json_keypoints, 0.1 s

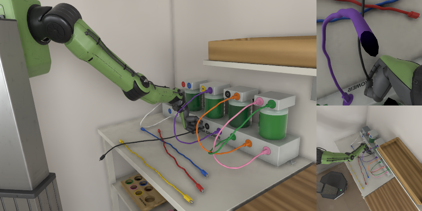R 458 -608 45, -12 -90 -41, 33 35 -87, 4, tips 17 32 108, 18 55 110, 7 46 62, -11 44 55. Base. Camera -675 -594 508, 95 17 -28, 16 -99 -6
{"arm": {"points": [472.3, -499.4, 93.8, 454.0, -612.1, 55.1, 461.9, -603.8, 34.4], "thumb": [16.7, 32.0, 108.2], "index": [18.4, 55.5, 110.3], "middle": [6.7, 45.6, 61.9], "ring": [-10.6, 43.9, 55.2]}, "base": [0.0, 0.0, 0.000]}

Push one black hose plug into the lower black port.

{"arm": {"points": [467.0, -503.9, 89.6, 456.8, -618.1, 52.7, 463.9, -611.3, 35.3], "thumb": [16.9, 43.7, 101.2], "index": [22.5, 37.0, 97.4], "ring": [-10.6, 43.8, 55.3]}, "base": [0.1, 0.0, 0.000]}
